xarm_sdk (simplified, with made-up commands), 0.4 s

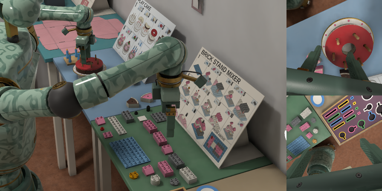R 603 -355 339, 0 0 -100, 0 -100 0, 110. L 331 497 114, 1 0 -100, 26 97 0, 56. Base. Camera 461 -1454 1081, 6 86 -51, 100 -6 1
right.set_servo_cartesian([603.4, -355.5, 338.8, 180.0, 0.0, -0.1])
right.set_gripper_position(850)
left.set_servo_cartesian([330.9, 497.4, 113.8, 180.0, 0.5, 165.0])
left.set_gripper_position(431)
base.move(0.0, 0.0, 0.0)

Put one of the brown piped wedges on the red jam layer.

right.set_servo_cartesian([603.6, -355.6, 338.7, 180.0, 0.0, -0.1])
left.set_servo_cartesian([338.3, 448.0, 132.9, 180.0, 0.3, 149.9])
base.move(0.2, 0.0, 0.0)
